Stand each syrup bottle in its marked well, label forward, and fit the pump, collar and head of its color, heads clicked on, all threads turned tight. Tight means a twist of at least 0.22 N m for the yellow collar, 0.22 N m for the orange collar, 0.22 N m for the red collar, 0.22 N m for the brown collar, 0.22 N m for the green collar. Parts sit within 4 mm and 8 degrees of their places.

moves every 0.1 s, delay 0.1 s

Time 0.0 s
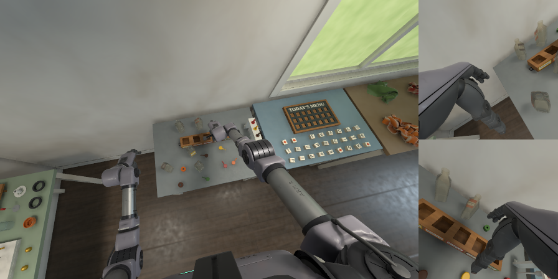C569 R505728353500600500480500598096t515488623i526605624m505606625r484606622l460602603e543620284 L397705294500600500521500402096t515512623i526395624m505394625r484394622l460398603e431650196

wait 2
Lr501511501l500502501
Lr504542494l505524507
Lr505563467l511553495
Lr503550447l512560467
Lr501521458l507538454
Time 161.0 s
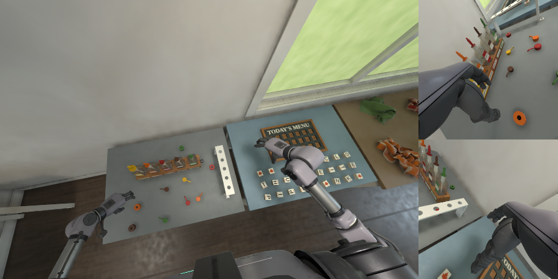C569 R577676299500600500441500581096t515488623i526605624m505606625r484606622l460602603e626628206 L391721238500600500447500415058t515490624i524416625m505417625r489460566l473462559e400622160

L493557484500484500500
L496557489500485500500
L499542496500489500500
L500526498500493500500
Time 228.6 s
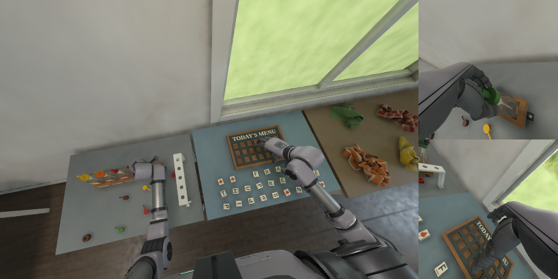C568 R574673299500600500440500580096t515488623i526605624m505606625r484606622l460602603e624626207 L409709290501600500594499465042t515482624i523425625m505425625r489460566l473463559e459651207

L500499501499440501500
L500499501499441501500
L500499500499447501500
L500499500498456501500
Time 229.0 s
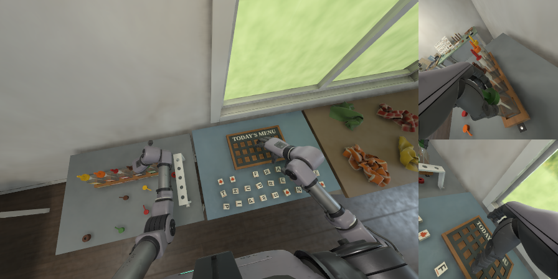C568 R574673299500600500440500580096t515488623i526605624m505606625r484606622l460602603e624626207 L409709291500600502589499546042t515482624i523425625m505425625r489460566l473463559e457645227

L500499499498473500500
L500498500499488500500
hold
hold
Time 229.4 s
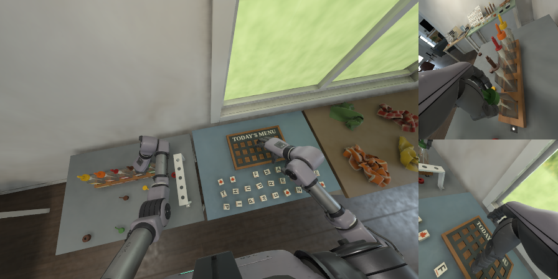C568 R574673299500600500440500580096t515488623i526605624m505606625r484606622l460602603e624626207 L409708290500600500569500572042t515482624i523425625m505425625r489460566l473463559e454642234

hold
hold
L501501500500501500500t500497500i500503500m500504500
L501501501500502500500t500495500i500504500m500505500
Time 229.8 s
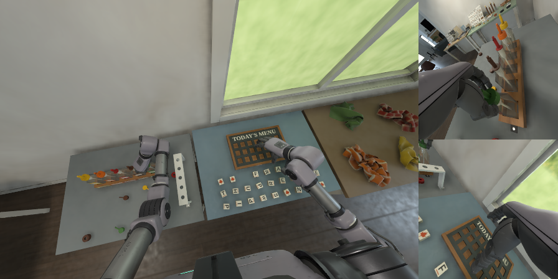C568 R574673299500600500440500580096t515488623i526605624m505606625r484606622l460602603e624626207 L409708290500600500570500572040t515481624i523426625m505426625r489460566l473463559e454642234

L501500501500502500500i500505500m500505500
L500500501500503500500t500496500i500504500m500505500
L500500500500504500500t500501500i500505500m500501500
L500500500500506500500t501487497i500506499m500506498r500500499l500500499
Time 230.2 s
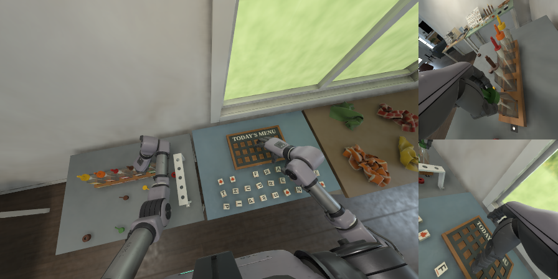C568 R574673299500600500440500580096t515488623i526605624m505606625r484606622l460602603e624626207 L409708291500600500573500569034t515479624i523430625m505430626r489460566l473463559e455643233

L500500500500511500500t502472492i499512497m500513495r500500497l500500498
L500500500500519500500t503461484i499517494m500518492l500500497
L500500500500534500500t503463485i499518494r500500497
L500500500500547500500t504462485i498520494m500520492r500500497l500500498
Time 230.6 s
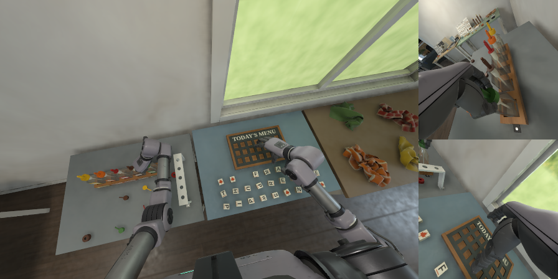C568 R574673299500600500440500580096t515488623i526605624m505606625r484606622l460602603e624626207 L409709291500600500589500546030t515475624i522431625m505431625r489460563l473463556e458646226

L500500499500554500500t504463485l500500498
L500500500501556500500r500500497l500500498
L499501500501558500500
L499501500501557500500r500499497l500499498
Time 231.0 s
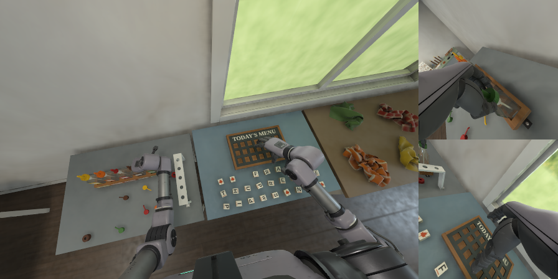C568 R574673299500600500440500580096t515488623i526605624m505606625r484606622l460602603e624626207 L409709291500600499595500469029t515475624i522431625m505431625r489460559l473463554e459651207

L499500500501556500500
L500501500501557499500
L499501500500557499500r500499499l500499498
L499501500500556500500
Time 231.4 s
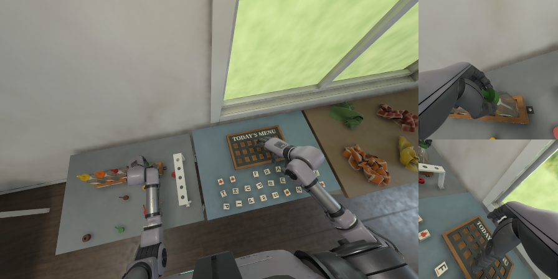C568 R574673299500600500440500580096t515488623i526605624m505606625r484606622l460602603e624626207 L409709291500600499545499411029t515476624i522431625m505431625r488459557l473461552e449651194

L499501500501558499500
L500501500500556499500r500499499l500499499
L500501500500557499500
L500501500500557498500
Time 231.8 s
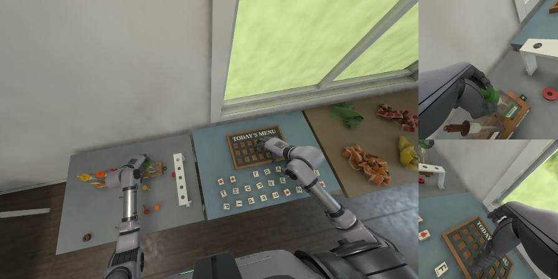C568 R574673299500600500440500580096t515488623i526605624m505606625r484606622l460602603e624626207 L409709291498600499467499406029t515476624i522431625m505431625r488458556l472460551e430648195

L499501500500557498500
L500501500499556498500
L500501500499551499500
L500501500499545499500
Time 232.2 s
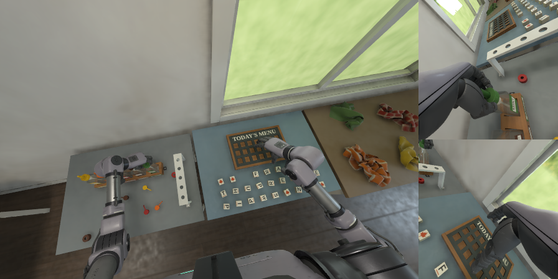C568 R574673299500600500440500580096t515488623i526605624m505606625r484606622l460602603e624626207 L409709291499600500411499455029t515475624i522431625m505431625r488458556l472460550e421643212

L500500500499537499500
L501500500499528499500
L501500500499524499500
L501500501499524500500
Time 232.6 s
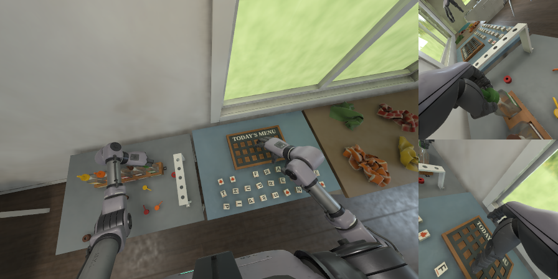C568 R574673299500600500440500580096t515488623i526605624m505606625r484606622l460602603e624626207 L409709290500600501400500498029t516476624i522431625m505431625r488458556l472460550e422639227

L500500501499524500500
L501500501499524500500
L500500500499524500500
L500500500499523500500
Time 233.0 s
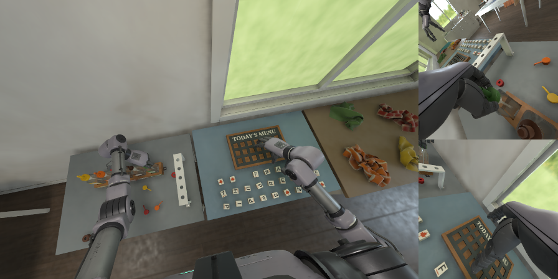C568 R574673299500600500440500580096t515488623i526605624m505606625r484606622l460602603e624626207 L409709291500600500405500531029t519475624i522430626m505434625r488458556l472460550e425634238

L500500499499518500500t500462484i498521493m500516493r500499500
L500500499500495500500
Lt497462485
L499500498
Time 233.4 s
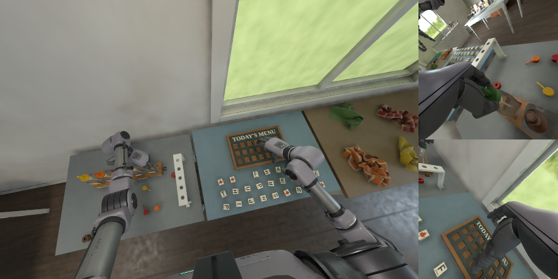C568 R574673299500600500440500580096t515488623i526605624m505606625r484606622l460602603e624626207 L409709290500600500406500533029t518475624i523430626m505434625r488457556l472460550e425634239

hold
hold
Lt499463484
Lt499474492i499514496m500511496
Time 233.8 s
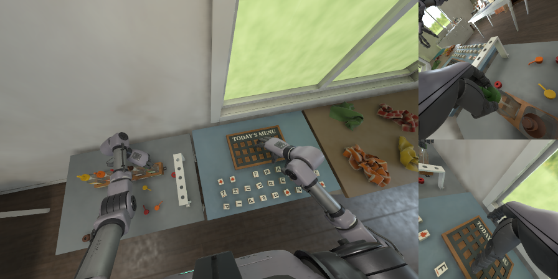C568 R574673299500600500440500580096t515488623i526605624m505606625r484606622l460602603e624626207 L409709291500600500406500533029t517475624i523430626m505433625r488457556l472460550e426634239

L500500500500500500500t500494499i500503499m500503499
Lt500501500i500499500m500499500
L500500499500499500500
L500499499500496500500t499500500
L499497499500489500500t500500499i500499500m500499500
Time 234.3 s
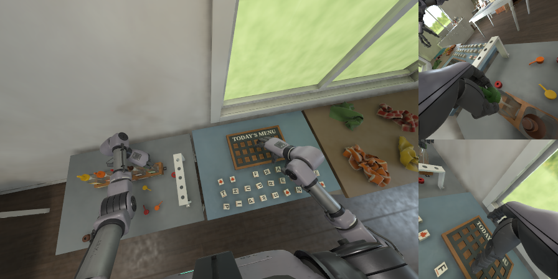C568 R574673299500600500440500580096t515488623i526605624m505606625r484606622l460602603e624626207 L409709291500600500405500530033t518478625i523428626m505432625r488457556l472460550e425634238

L499492500500480500500t500503500i500496500m500497500
L499482500500471501500t499506500i501493500m500492500r500502504l500501503
L500471500500466500500t498509500i501492500m500489499r500503506l500501504
L500460500500462500500t498509500i501491500m500489500r500503507l500501504
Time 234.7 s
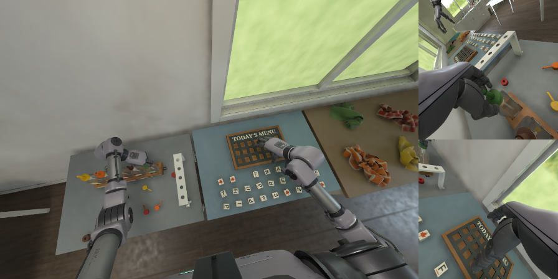C568 R574673299500600500440500580096t515488623i526605624m505606625r484606622l460602603e624626207 L409702291499600500400499494046t517484624i523422626m505424625r488459559l473461553e421639224

L500461497500465499500r500501505l500501505
L503480489500475498500i500497500r500500504l500501504
L505504477499483498500l500501504
L507521463498482498500
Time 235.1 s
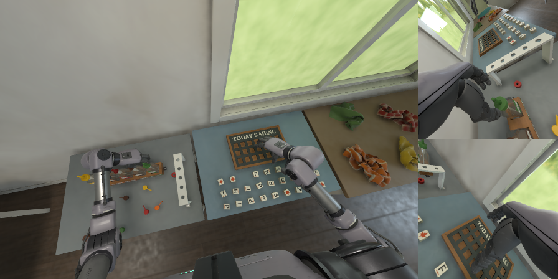C568 R574673299500600500440500580096t515488623i526605624m505606625r484606622l460602603e624626207 L410693286500600499410500457058t515490624i524416626m505417625r489460565l473462558e415642205

L508529453497478498500r500500501
L510532449497477497500
L514535453497476497500
L520540464497476496500
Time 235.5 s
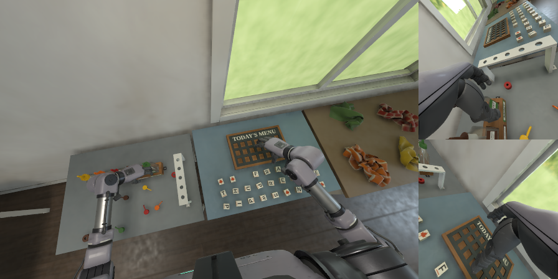C568 R574673299500600500440500580096t515488623i526605624m505606625r484606622l460602603e624626208 L414706267504600495428500431059t515490624i524416626m505417625r489460566l473462559e416641180

L528544481497476496500
L533542504498477497500
L536539522498476497500
L536536534498476496500
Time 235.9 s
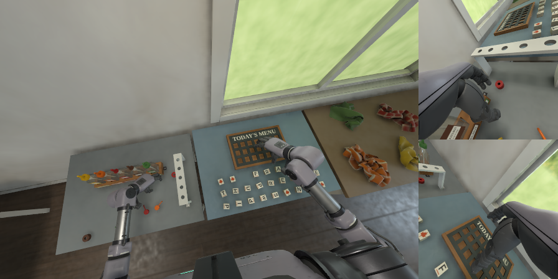C568 R574673299500600500440500580096t515488623i526605624m505606625r484606622l460602603e624626207 L427723266512599494456500410059t515490624i524416626m505417625r489460566l473462559e435647178

L533534537499477496500
L530537535499477497500
L525537529499479497500
L516529518500485498500
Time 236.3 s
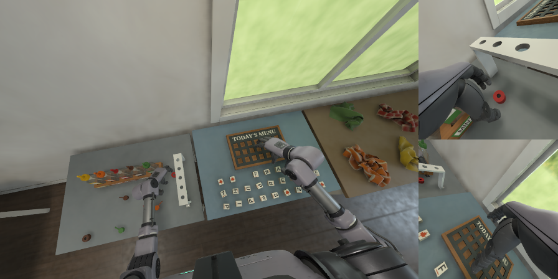C568 R574673299500600500440500580096t515488623i526605624m505606625r484606622l460602603e624626207 L440738280520598497486500401059t515490624i524416626m505417625r489460566l473462559e451651192

L506518508500492499500
L501508501500497500500
hold
hold
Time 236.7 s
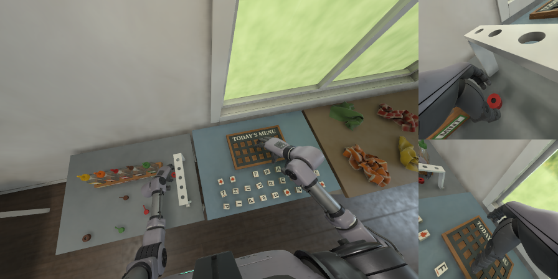C568 R574673299500600500440500580096t515488623i526605624m505606625r484606622l460602603e624626207 L441743282521598499494500400059t515490624i524416626m505417625r489460566l473462559e453652196

hold
L499506500t500497500i500502500m500503500
L499511501500499501500t500495500i500504500m500505500
L499516501i500504500m500505500
L500517500t500496500i500504500m500505500
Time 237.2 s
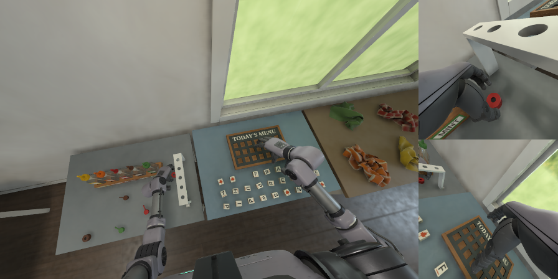C568 R574673299500600500440500580096t515488623i526605624m505606625r484606622l460602603e624626207 L441746282520598499495500400052t515487624i524419626m505421625r489460566l473462559e452651199

L500515500t500496500i500505500m500505500
L500511500t500496500i500505500m500505500
L500506500t499496500i499506500m500505500
Lt499496500i499506500m500505500
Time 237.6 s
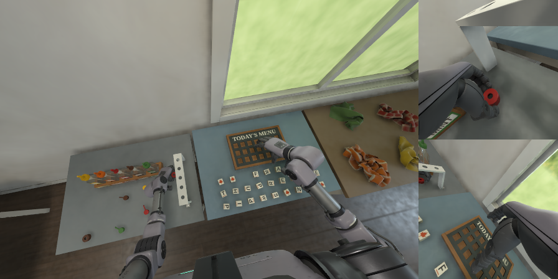C568 R574673299500600500440500580096t515488623i526605624m505606625r484606622l460602603e624626207 L441752282520598499495500400042t516482624i523424626m505427625r489460566l473462559e451651203

Lt500496500i499506500m500505500
Lt500496500i499506500m500505500
Lt500499500i499506500m500505500
Lt500495499i500503499m500502499
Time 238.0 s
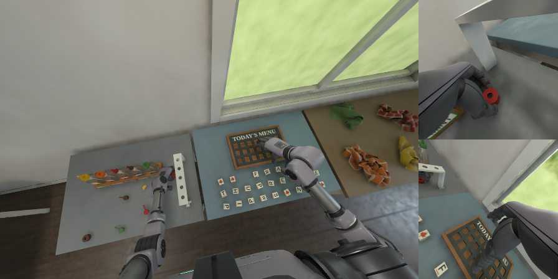C568 R574673299500600500440500580096t515488623i526605624m505606625r484606622l460602603e624626207 L441752282520598499495500400033t515479625i522431626m505432626r489460566l473462559e451651203

Lt501486497i500506498m500504498r500500498l500500498
L500499500t502477494i499508497m500507496r500500497
L500495500t502477494i499510497m500509496l500500497
L500490500500499500500i499512497m500510496r500500497
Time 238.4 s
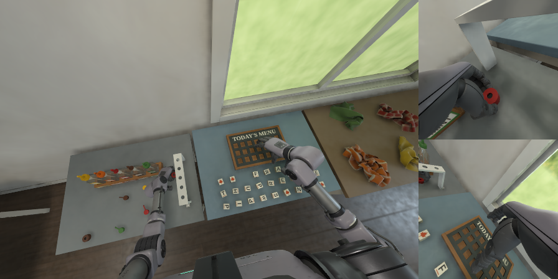C568 R574673299500600500440500580096t515488623i526605624m505606625r484606622l460602603e624626207 L441751282520598499495500400031t515477624i522431625m505433625r489460564l473462558e451651202

L499478499500492500500r500500497l500500498
L497467499500484500500m500510497l500500498
L494460496500477500500r500500497l500500498
L489456494501471500500
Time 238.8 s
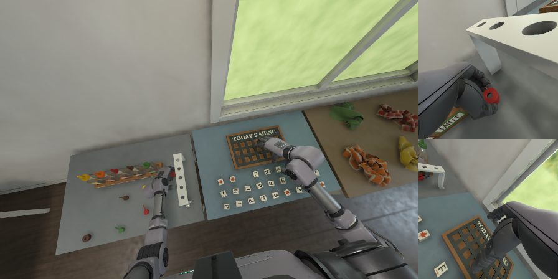C568 R574673299500600500440500580096t515488623i526605624m505606625r484606622l460602603e624626207 L440741281520598501509499400030t514477624i522432625m505433625r489460561l473462555e457651191

L483455492501468500500r500499497l500499498
L478454490500467500500
L473454488500465500500
L469456487500464500500r500499499l500499498
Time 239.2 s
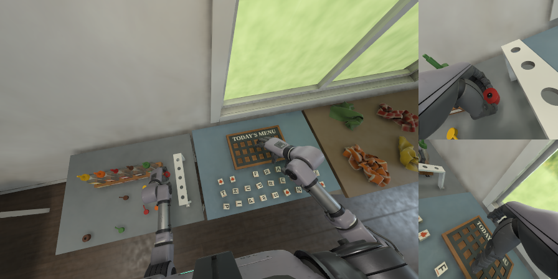C568 R574673299500600500440500580096t515488623i526605624m505606625r484606622l460602603e624626207 L432722278518598510552500414030t514477624i522432625m505433625r488459557l473461553e465650179

L466460485500464500500
L464464485500465501500
L472481488500472501500
L483498493500481501500
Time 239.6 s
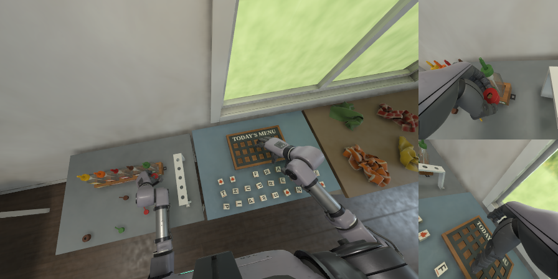C568 R574673299500600500440500580096t515488623i526605624m505606625r484606622l460602603e624626207 L419707272511598518586500448030t514477624i522432625m505433625r488458557l472461551e464649176

L493505497500490500500
hold
L499500500
hold
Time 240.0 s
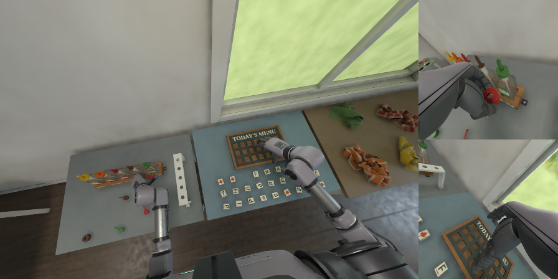C568 R574673299500600500440500580096t515488623i526605624m505606625r484606622l460602603e624626207 L416708271508598519591500460030t514477624i522432625m505433625r488458557l472461551e463649176

B500501500
B500508500
B500521500
B500537500
B501550500
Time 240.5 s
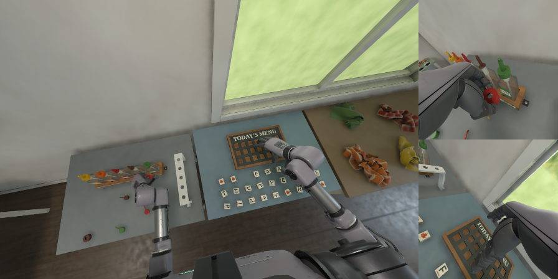C569 R570674297500600500440500580096t515488623i526605624m505606625r484606622l460602603e617626204 L412709269509598519591500459030t514477624i522432625m505433625r488458557l472461551e456650174

B501559500
B501563500
B500560499
B500553499
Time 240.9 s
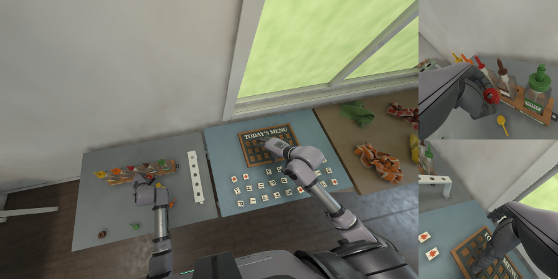C569 R564673299500600500440500580096t515488623i526605624m505606625r484606622l460602603e612626206 L406708271508598519591500460030t514477624i522432625m505433625r488458557l472461551e451649175

Lt503478495r500499499l500499500 B500542500
B501527500
B501512500
hold
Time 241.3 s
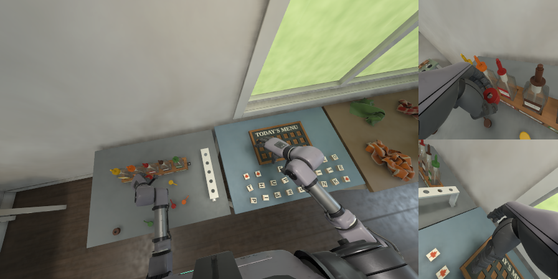C568 R570674302500600500440500580096t515488623i526605624m505606625r484606622l460602603e621626210 L412708274508598519591500459030t515477624i522432625m505433625r488457556l472460551e460649179

hold
hold
hold
hold
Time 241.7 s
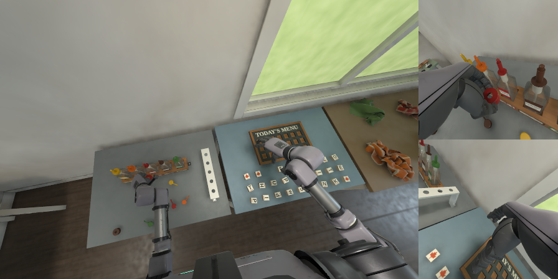C569 R568674300500600500441500581096t515488623i526605624m505606625r484606622l460602603e618627208 L410709274509598519591500458030t515477624i522432625m505433625r488457556l472460551e457650178

hold
L500490500500495500500
L499478503500489500500
L497462512500480500500
L493451523500472500500
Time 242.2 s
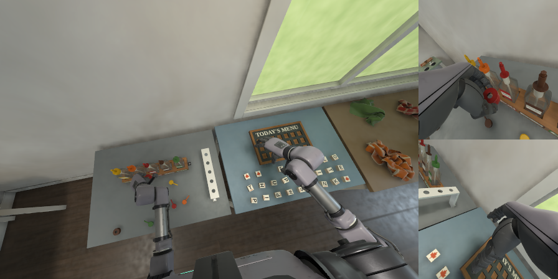C569 R568674300500600500441500581096t515488623i526605624m505606625r484606622l460602603e618627207 L410703274507598520595500468030t515477624i522432625m505433625r488457556l472460551e460650182

L488457539500467500500
L485475547499468500500
L488494537499475500500
L494506518499485500500
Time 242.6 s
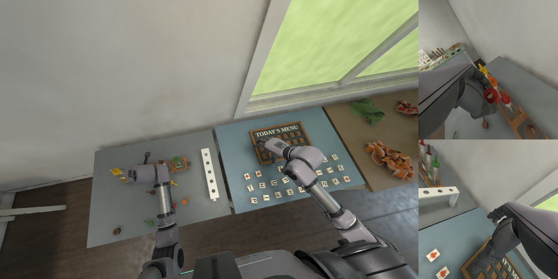C569 R568674300500600500441500581096t515488623i526605624m505606625r484606622l460602603e618627207 L405689290498598521599500511030t515477624i522432625m505433625r488457556l472460551e459651208

L499511502499494500500
hold
hold
hold
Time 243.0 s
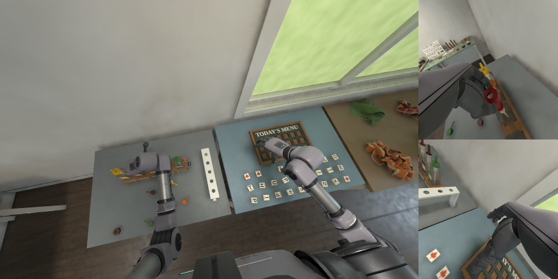C569 R568674300500600500441500581096t515488623i526605624m505606625r484606622l460602603e618627208 L404692292496598520598500520030t515477624i522432625m505433625r488457556l472460551e458651211

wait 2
L501500500
hold
L501500500
hold
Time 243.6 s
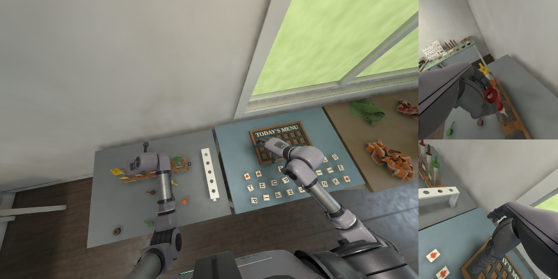C569 R568674300500600500441500581096t515488623i526605624m505606625r484606622l460602603e618627207 L404692292496598520598500519030t515477624i522432625m505433625r488457556l472460551e459651210

hold
L501507500
L501514499
L500516499
L500514499
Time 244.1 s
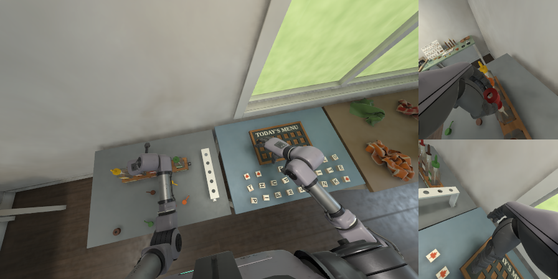C569 R568674300500600500441500581096t515488623i526605624m505606625r484606622l460602603e618627207 L404696292496598520598500519030t515477624i522432625m505433625r488457556l472460551e458651210

L500511500
L500510500
L500509500
L500507500
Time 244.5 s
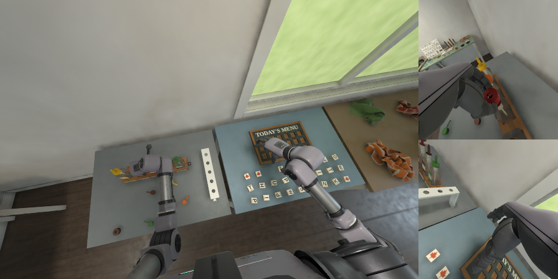C569 R568674300500600500441500581096t515488623i526605624m505606625r484606622l460602603e618627207 L404700292496598520598500519030t515477624i522432625m505433625r488457556l472460551e458651210

L500504500
hold
hold
hold
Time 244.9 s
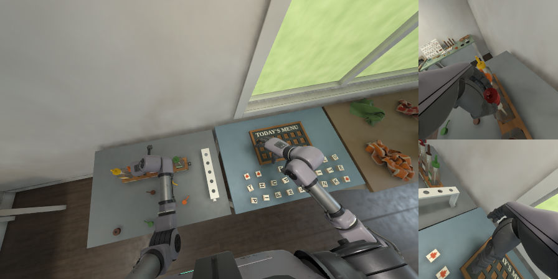C569 R568674300500600500441500581096t515488623i526605624m505606625r484606622l460602603e618627207 L404701292496598520598500519030t515477624i522432625m505433625r488457556l472460551e458651210

L500501500500490500500t502476493i499513496m500510496
L500504500499478500500t502474492i499514496m500511496
L502509502499462500500
L502513502500451500500t503474492
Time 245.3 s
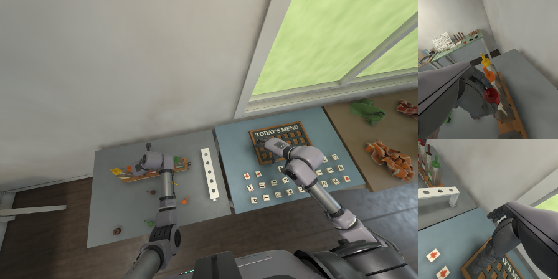C569 R568674300500600500441500581096t515488623i526605624m505606625r484606622l460602603e618627208 L404703292491598518589500546030t514477624i522432625m505433625r488457556l472460551e457650218

L502511502500451500500
L501507501499462500500
L501504500499483500500
L500502500499505500500
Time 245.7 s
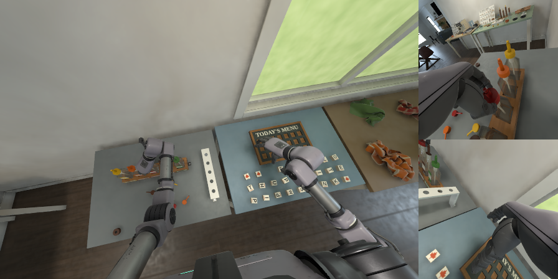C569 R568674300500600500441500581096t515488623i526605624m505606625r484606622l460602603e618627207 L405707292483598511554500584030t514477624i522432625m505433625r488457556l472460551e452644233

L500501498500528500500
L499501498500542499500
L498501498500552500500
L497501499500557500500
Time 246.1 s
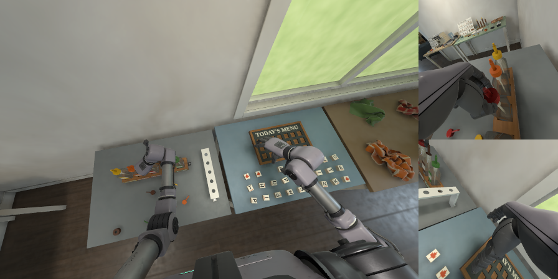C569 R568674300500600500441500581096t515488623i526605624m505606625r484606622l460602603e618627207 L404707292491598517589500546030t515477624i522431625m505433625r488457556l472460551e456649218

L497501499500560500500
L497501500501561500500
L498501501501562500500
L498501501501560500500
